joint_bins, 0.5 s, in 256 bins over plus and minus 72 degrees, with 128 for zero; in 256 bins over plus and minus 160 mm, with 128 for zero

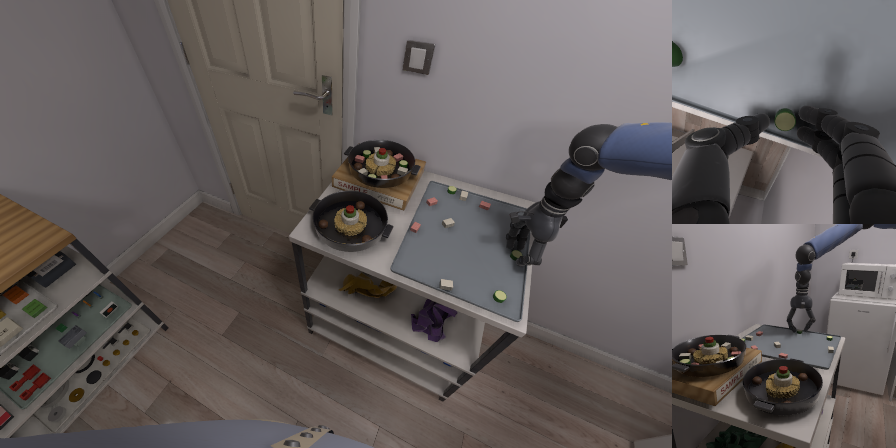R joints 100 40 -124 95 -62 5 134, 793 -312 32, 0 0 -100, 98 18 0, 37, tips 0 -30 176, 15 29 178, -15 29 178. Torso joints 723. Camera 133 19 736, 63 22 -75, 32 -95 -1

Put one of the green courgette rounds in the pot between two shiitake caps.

128 128 128 128 128 128 128 49 128 131 128 128 125 128 128 125 128 128
